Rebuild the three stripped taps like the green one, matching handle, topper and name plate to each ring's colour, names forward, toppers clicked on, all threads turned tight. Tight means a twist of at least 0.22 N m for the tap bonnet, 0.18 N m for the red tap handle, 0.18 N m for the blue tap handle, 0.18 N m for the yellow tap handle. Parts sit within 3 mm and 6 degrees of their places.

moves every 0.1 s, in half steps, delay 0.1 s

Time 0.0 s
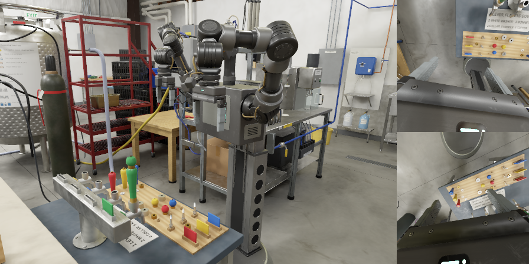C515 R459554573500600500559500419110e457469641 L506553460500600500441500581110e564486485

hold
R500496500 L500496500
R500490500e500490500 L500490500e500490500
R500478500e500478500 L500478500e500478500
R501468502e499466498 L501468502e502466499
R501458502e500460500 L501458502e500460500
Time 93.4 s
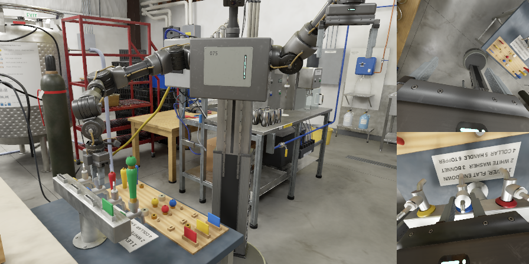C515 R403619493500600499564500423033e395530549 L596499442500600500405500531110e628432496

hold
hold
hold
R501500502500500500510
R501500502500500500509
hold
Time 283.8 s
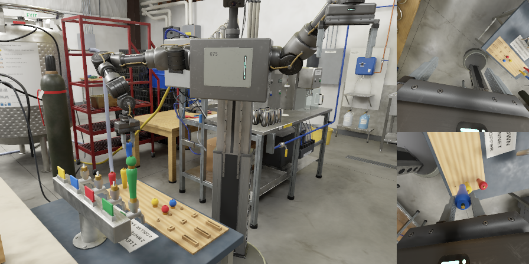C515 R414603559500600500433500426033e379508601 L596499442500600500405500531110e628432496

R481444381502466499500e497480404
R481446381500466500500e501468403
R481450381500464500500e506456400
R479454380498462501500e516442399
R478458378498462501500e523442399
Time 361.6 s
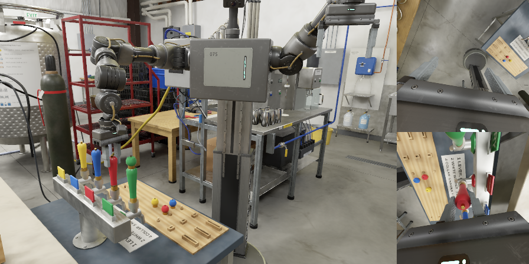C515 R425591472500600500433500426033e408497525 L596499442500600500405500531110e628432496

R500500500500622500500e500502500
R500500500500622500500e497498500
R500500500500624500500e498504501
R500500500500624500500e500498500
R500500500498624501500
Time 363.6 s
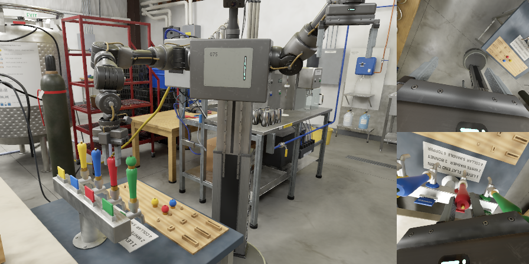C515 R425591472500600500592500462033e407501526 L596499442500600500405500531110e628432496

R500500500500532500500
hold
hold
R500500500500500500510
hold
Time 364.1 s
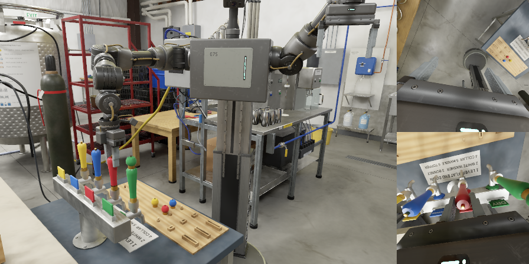C515 R425591472500600500575500434033e407503526 L596499442500600500405500531110e628432496

hold
hold
R501500502500492500500
R501500502500450500500e500488497
R500500500500404500500
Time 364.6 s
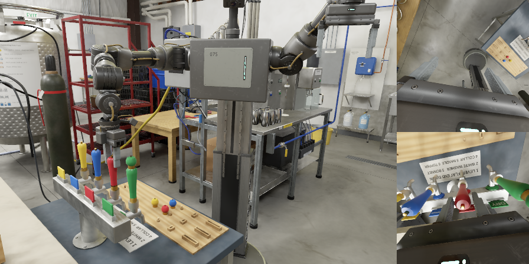C515 R425591472500600500578500438043e407503526 L596499442500600500405500531110e628432496

R500500500500380500500e503474495
R500500500500376500500
R500498500500374500500
R500500500500374500500e505476496
R500500500500374500500
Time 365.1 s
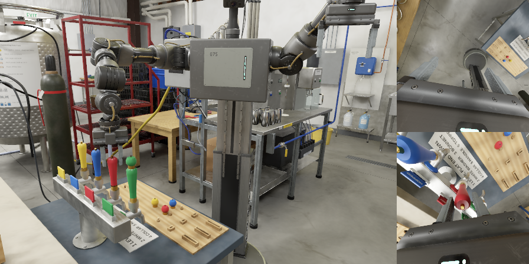C515 R425591472500600500587500548043e408496525 L596499442500600500405500531110e628432496

R500500500500376500500e509470495
R500498500500376500500
R498498501500376500500e503488497
R500498500500374500500e497498503
R500502500500376500500
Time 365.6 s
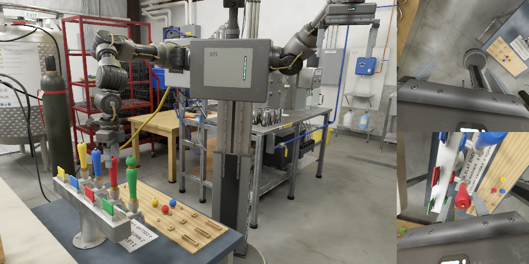C515 R425591472500600500495500600043e410491524 L596499442500600500405500531110e628432496

R500502500500374500500e500502500
R499498498500374500500
R498500501500372500500e497500503
R501500502500372500500e495504504
R501500502500374500500
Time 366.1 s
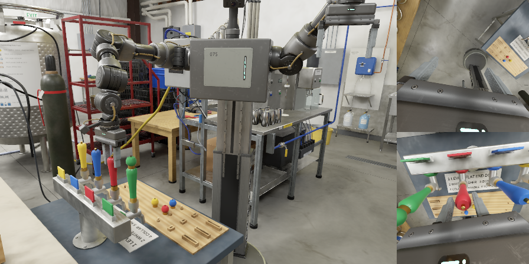C515 R425591472500600500408500539043e410492524 L596499442500600500405500531110e628432496

R500500500500376500500e500500500
R500498500500374500500e498500501
R500500500500376500500e498500501
R500500500500374500500e498500501
R500500500500384500460
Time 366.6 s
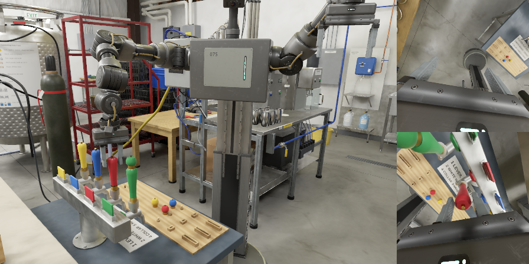C515 R425591472500600500425500434043e410491524 L596499442500600500405500531110e628432496

R500500500500424500460
R500498500500468500460
R500500500500494500490
R500500500500510500490
R500500500500550500490
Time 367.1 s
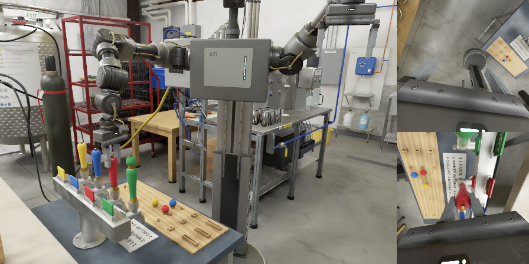C515 R425592472499600500451500413033e411490524 L596499442500600500405500531110e628432496

R500500500499596498500
R500500500499620498500
R500500500499624498500
R500500500500626500500
R500500500500628500500
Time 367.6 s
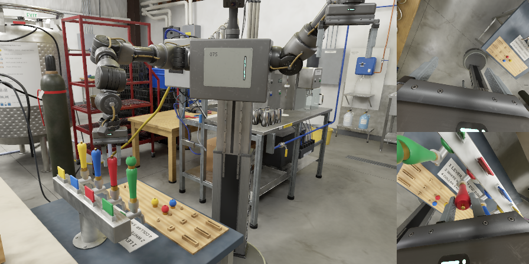C515 R425592472500600500401500483033e408495525 L596499442500600500405500531110e628432496

R500500500500626500500e497516503
R500500500499626498500e495504504
R501500502499626498500e498502501
R503500500500628500500e498504501 Le500500500
R502500499500626500500e499496498
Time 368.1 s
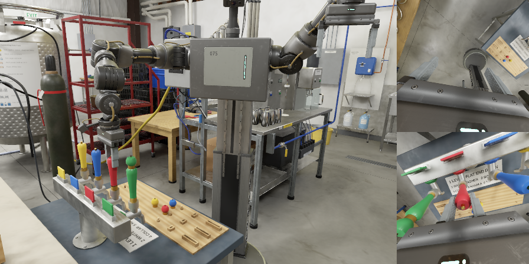C515 R425592472500600500442500581033e408499526 L596499442500600500405500531110e628432496

R502500499500626500500
R500500500499626498500e495498504
R500500500499626498500
R502500499500626500500e500496500 Le500500500
R502500499500626500500
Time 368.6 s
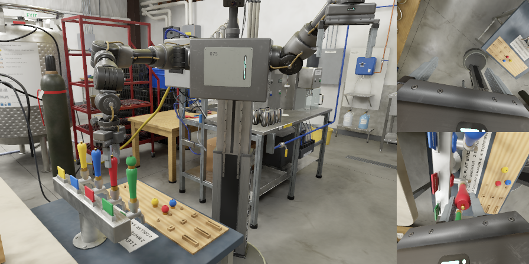C515 R425592472500600500558500582033e407499526 L596499442500600500405500531110e628432496

R502500499500626500500e500498500
R500500500500626500500e501498502
R500500500500626500500e500494500
R500500500500624500500
R500500500500626500500
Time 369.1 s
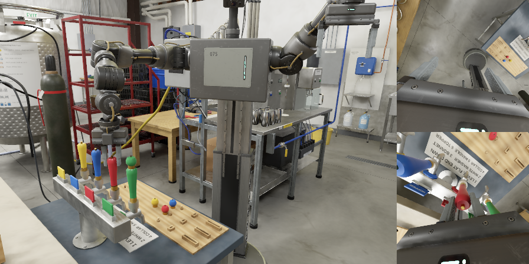C515 R425592472500600500600500495033e407499526 L596499442500600500405500531110e628432496

R500500500500618500500e496518501
R500500500500576500500
R500500500500530500500
hold
hold
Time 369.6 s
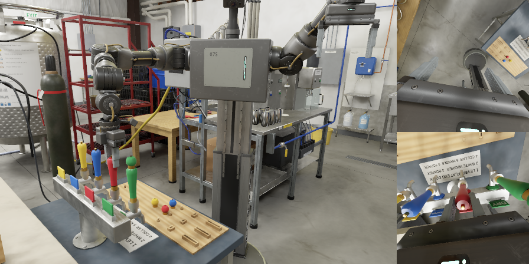C515 R425592472500600500575500434033e407502526 L596499442500600500405500531110e628432496

R500500500500500500510
hold
hold
hold
R500500500500492500500
R500500500500450500500
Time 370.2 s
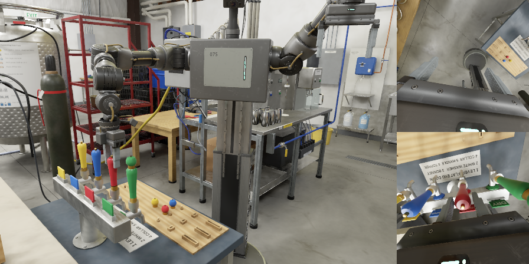C515 R425592472500600500575500434043e407502526 L596499442500600500405500531110e628432496

R500498500500404500500
R502498499500380500500
R501500502500376500500e506472495
R501500502500374500500
R500498500500374500500
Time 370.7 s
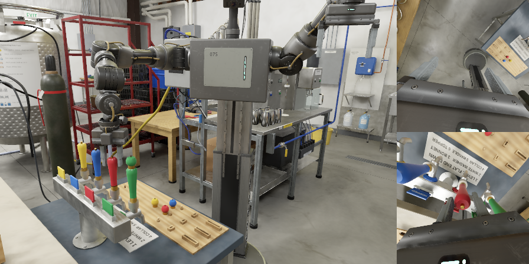C515 R425592472500600500600500505043e408499525 L596499442500600500405500531110e628432496

R500500500500374500500
R500500500500374500500e509470495
R500500500500374500500
R500498500500374500500e505488496
R500498500500374500500
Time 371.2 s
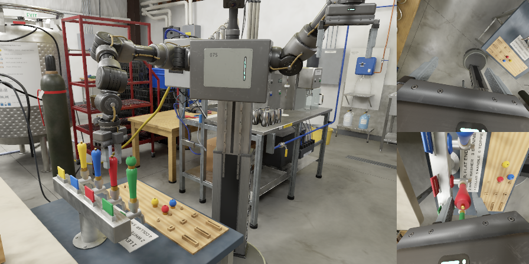C515 R425592472500600500539500592043e410492524 L596499442500600500405500531110e628433496

R498500501500374500500e500498500
R498502501500376500500e497506503
R500500500500374500500
R500500500500374500500e500498500
R500498500500374500500e498502501
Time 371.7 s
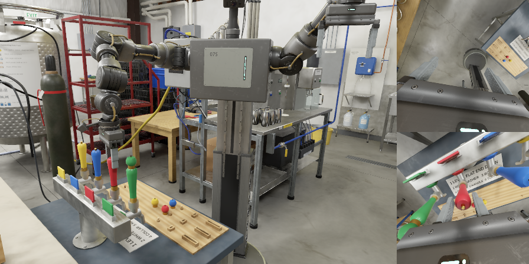C515 R425592472500600500426500567043e410491524 L596499442500600500405500531110e628432496

R500500500500376500500
R500500500500374500500e498502501
R500500500500374500500e495502504
R498500501500374500500e497500503
R500500500500374500500e498498501
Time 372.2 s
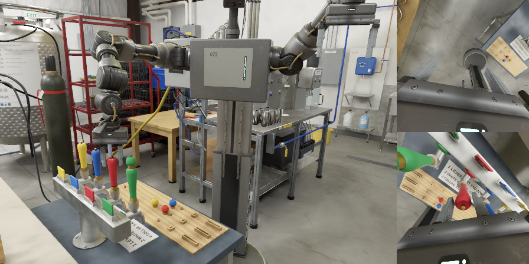C515 R425592472500600500404500473043e410492524 L596499442500600500405500531110e628432496

R501500502500382500460
R501500502500426500460
R500498500500470500460
R500498500500494500466
R500498500500508500500
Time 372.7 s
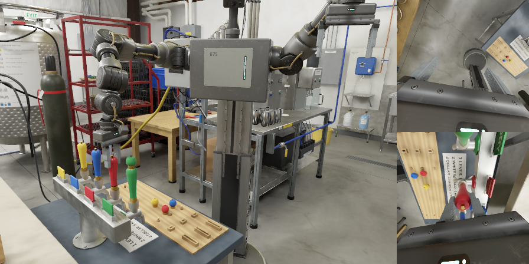C515 R425592472500600500451500413033e411490524 L596499442500600500405500531110e628432496

R500498500500550500500
R500498500500596500500
R500498500500622500500
R500498500499624498500
R500498500499626498500
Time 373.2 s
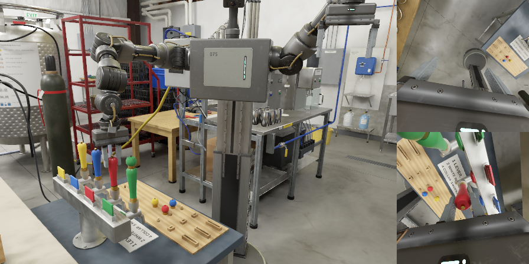C515 R425592472500600501412500452033e409494524 L596499442500600500405500531110e628432496

R502498499500624500500
R502498499500626500500e494516502
R500498500500626500500e497508503
R500498500500626500500e496502501
R500498500500626500500e498500501
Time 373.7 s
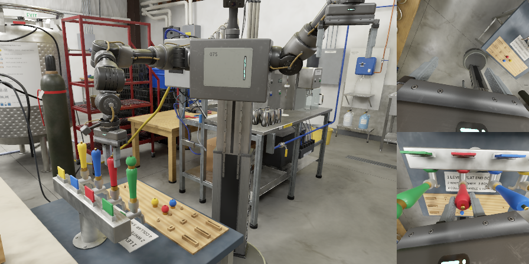C515 R425592472500600501426500567033e408500526 L596499442500600500405500531110e628433496

R500498500500626500500e500494500
R502498499500626500500
R502498499500624500500e501500502
R500498500500624500500e498500501
R500498500498624501500e498494501
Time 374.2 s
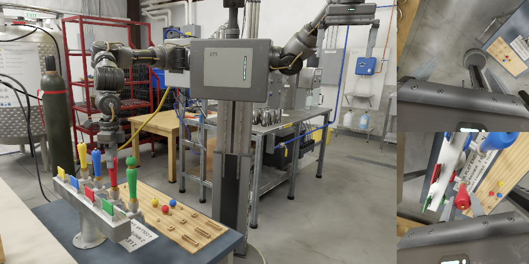C515 R425592472500600501517499599033e407500526 L596499442500600500405500531110e628432496

R500498500498626501500e500498503
R500498500500628500500e500498500 Le502500499
R500498500500626500500e501500502
R500498500500626500500e501498502
R500498500500626500500
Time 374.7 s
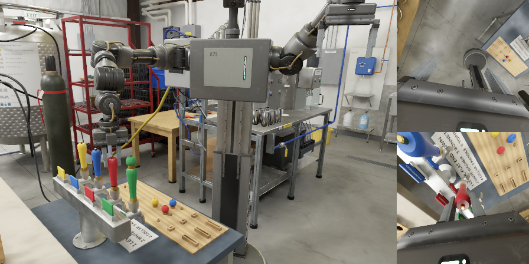C515 R425592472500600500596500528033e407500526 L596499442500600500405500531110e628432496

R500498500500626500500
R500498500500618500500e496518501
R500498500500576500500
R500498500500530500500
hold
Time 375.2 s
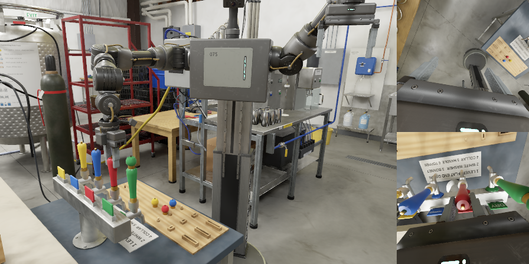C515 R425592472500600500577500436033e407503526 L596499442500600500405500531110e628432496

hold
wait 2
R500498500500500500510
hold
hold
R501500502
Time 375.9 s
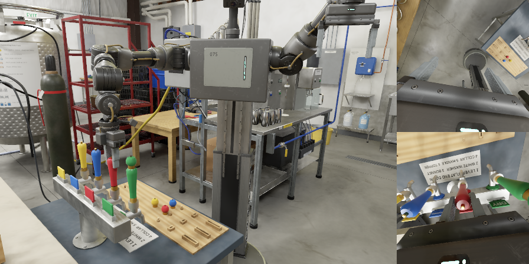C515 R425592472500600500575500434041e407503526 L596499442500600500405500531110e628432496

R501502502500474500500
R501500502500426500500
R500500500500390500500e503478495
R500500500500376500500
R500498500500374500500
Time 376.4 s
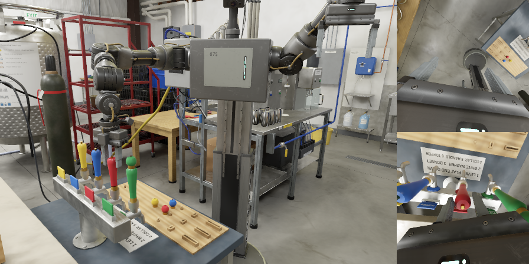C515 R425592472500600500599500483043e408499526 L596499442500600500405500531110e628432496

R500498500500376500500e506472495
R500500500500376500500
R500500500500374500500
R501500502500374500500
R500498500500374500500
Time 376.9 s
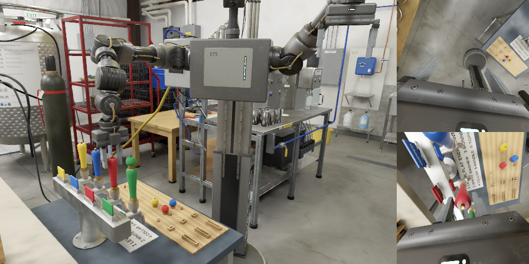C515 R425592472500600500558500581043e409494524 L596499442500600500405500531110e628433496

R500500500500374500500
R500498500500374500500e498498501
R501500502500374500500
R498500501500374500500e497502503
R500500500500374500500e497502503
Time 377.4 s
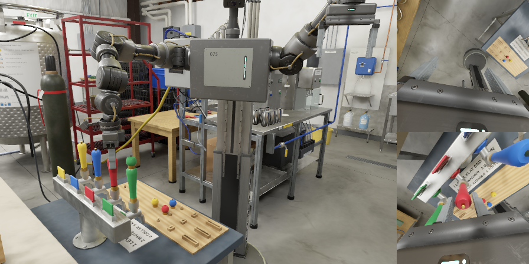C515 R425592472500600500463500593043e410492524 L596499442500600500405500531110e628432496

R500500500500376500500
R500500500500376500500e498500501
R500498500500376500500e497502503
R498500501500374500500e498502501
R500500500500374500500e498500501
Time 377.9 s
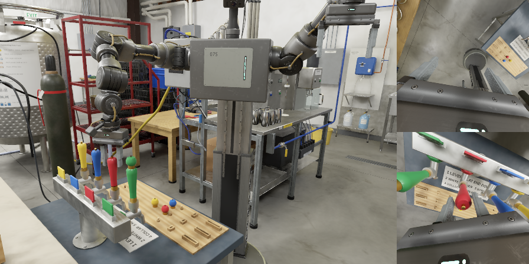C515 R425592472500600500400500507043e410492524 L596499442500600500405500531110e628432496

R500500500500374500500
R500500500500374500500e500500500
R500498500500402500460
R501500502500448500460
R500500500500484500460
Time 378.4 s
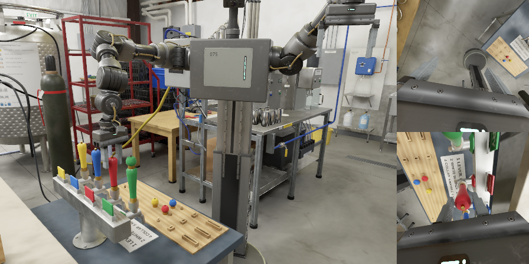C515 R425592472500600500445500417043e410491524 L596499442500600500405500531110e628432496

R500500500500498500490
R500500500500528500490
R500500500500574500490
R500500500500610500500
R500500500499624498500
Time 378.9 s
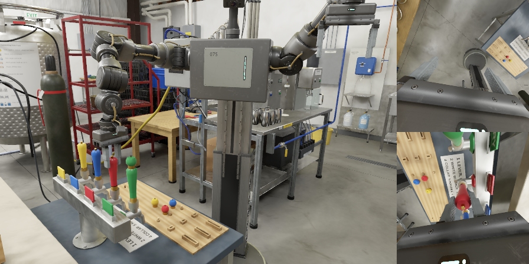C515 R425592472499600500433500426033e410492524 L596499442500600500405500531110e628432496

R500500500499628498500
R501500502499626498500
R501500502500624500500
R501500502500626497500e498508501 Le500500500
R501500502499626498500
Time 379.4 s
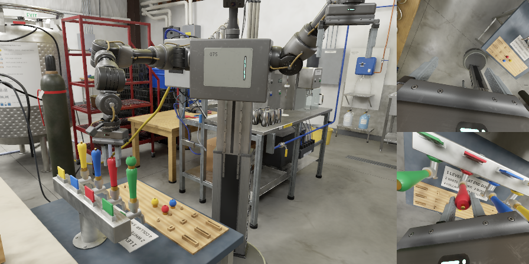C515 R425592472499600500404499528032e407500526 L596499442500600500405500531110e628432496

R503500500500624500500e502500499
R502500499499628498500e500500500 Le499500498
R502500499499626498500e500496500 Le499500498
R502500499499624498500e497502503
R502500499499626498500e498502504
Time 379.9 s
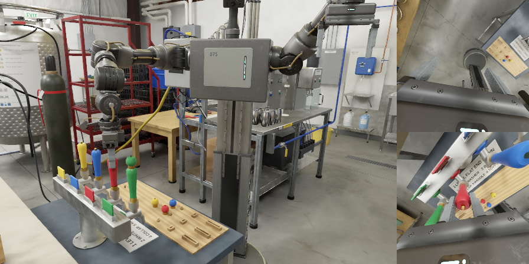C515 R425592472500600500483500599033e408500526 L596499442500600500405500531110e628432496

R502500499499626498500e498500504
R502500499500628500500e500502500
R502500499500626500500e500500500
R502500499500626500500e497502500
R500500500500626500500e498496501 Le502496499
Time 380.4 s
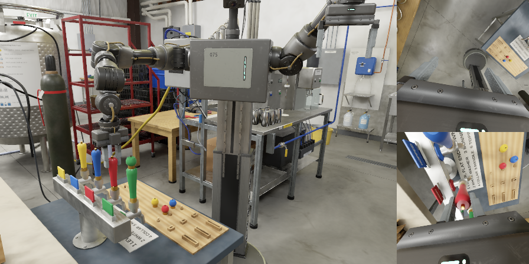C515 R425592472500600500581500558032e407500526 L596499443500600500405500531110e628433496

R500500500500626500500
R500500500500626500500e496510501
R500500500500626500500
R500500500500598500500
R500500500500550500500
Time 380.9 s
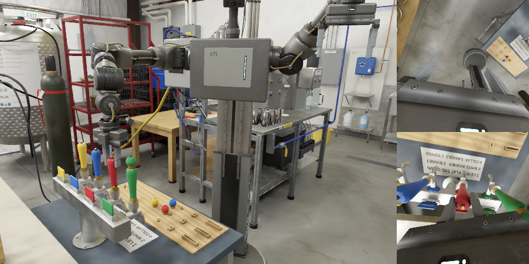C515 R425592472500600500583500444033e407503526 L596499442500600500405500531110e628432496

R500500500500516500500
hold
hold
R499500498500500500510
hold
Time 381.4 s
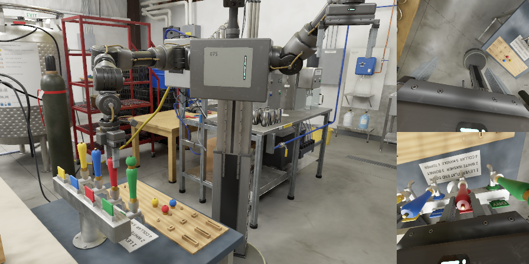C515 R425592472500600500575500434032e407503526 L596499442500600500405500531110e628432496

hold
hold
R501500502500492500500
R501500502500450500500
R501500502500404500500e502482496
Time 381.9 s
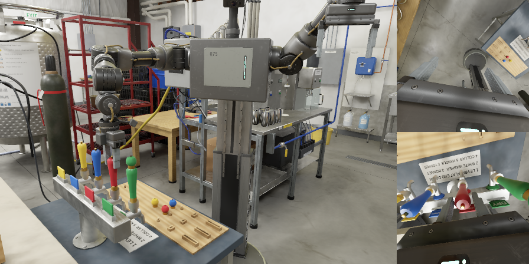C515 R425592472500600500578500438042e407503526 L596499442500600500405500531110e628432496

R500500500500380500500
R500500500500374500500
R500500500500374500500e508472494
R500498500500374500500
R500498500500376500500
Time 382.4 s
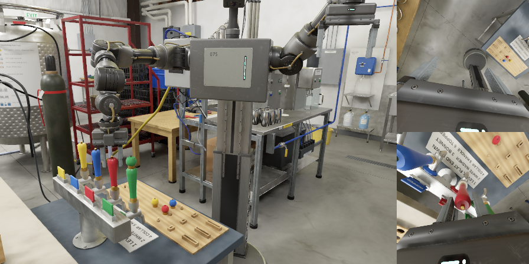C515 R425592472500600500596500528042e408498525 L596499442500600500405500531110e628432496

R500500500500374500500
R500500500500374500500
R500498500500374500500
R501500502500374500500e503492497
R500500500499374498500
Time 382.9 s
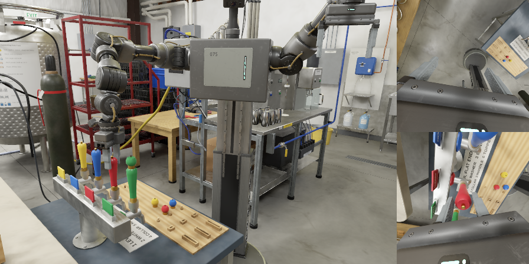C515 R425592472500600501506499600042e410492524 L596499442500600500405500531110e628432496

R500500500499374498500e497502503
R500498500498376501500e497504503
R498500501498374501500
R498500501500374500500e500498500
R500500500500374500500
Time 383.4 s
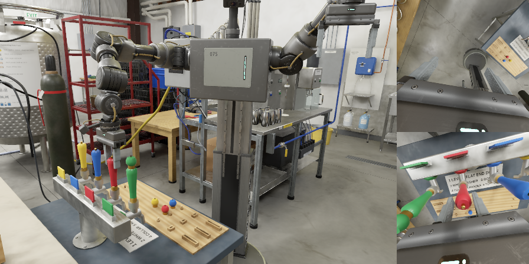C515 R425592472500600500419500558042e410492524 L596499442500600500405500531110e628432496

R500500500500374500500e500504500
R500498500500374500500e498502501
R501500502500374500500e498502501
R500500500500374500500e500500500
R500500500500374500500e500500500
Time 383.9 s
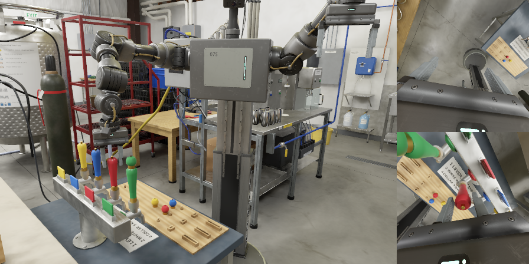C515 R425592472500600500418500443042e410492524 L596499442500600500405500531110e628433496

R500500500500376500500e500500500
R500500500500382500460
R500500500500422500460
R500498500500470500460
R500498500500494500466
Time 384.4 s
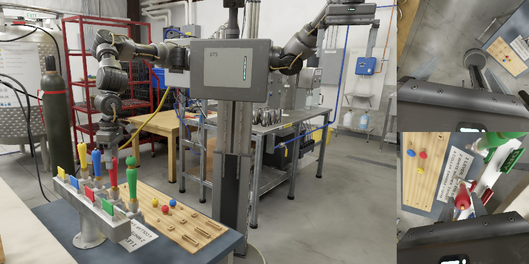C515 R425592472500600500493500400033e411491523 L596499442500600500405500531110e628433496

R500498500500508500500
R500500500500550500500
R500500500500596500500
R500500500500620500500
R500500500500626500500
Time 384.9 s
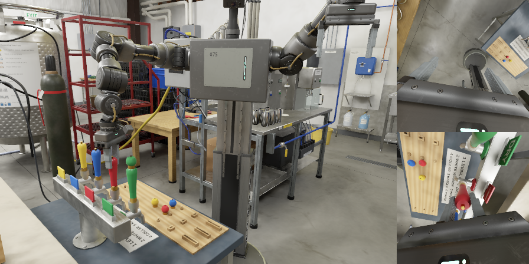C515 R425592472500600500452500412033e409494524 L596499442500600500405500531110e628433496

R500500500500628500500
R500500500500626500500
R500500500500628500500
R500500500500626500500e497506503 Le500498500
R500500500500624500500
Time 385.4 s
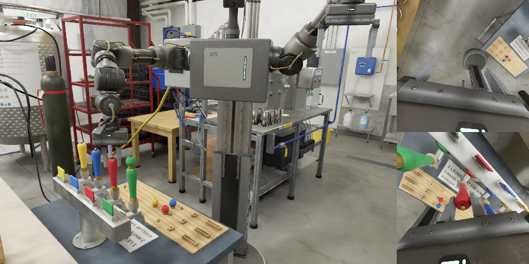C515 R425592472500600501400500506033e408500525 L596499442500600500405500531110e628432496

R500500500498626501500e498498501
R500500500498626501500e498496501
R500500500500628500500e498498501
R500500500500626500500e500502500 Le500502500
R500500500500626500500e501500502
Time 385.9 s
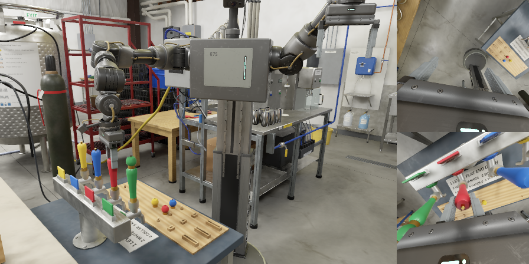C515 R425592472500600500452500588033e407500526 L596499442500600500405500531110e628432496

R502500499500626500500e500496500 Le499500498
R502500499500626500500
R502500499500626500500e498500501 Le499500498
R500500500499626498500e497496503
R500500500500626500500e500494500 Le500500500
